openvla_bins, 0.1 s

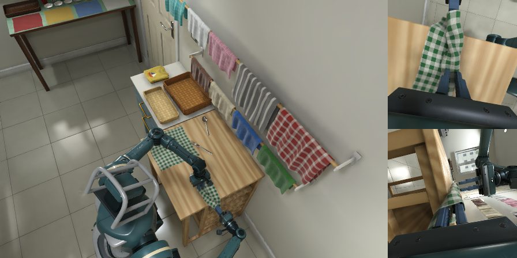R 119 445 1542, -62 -65 44, 2 -57 -82, 13. L 40 342 1561, 6 70 71, -88 37 -29, 15. Base. Camera 1510, 3 -59 -81

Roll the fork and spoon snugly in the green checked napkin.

128 128 128 128 128 128 31 128 129 129 128 128 128 27 128 128 128
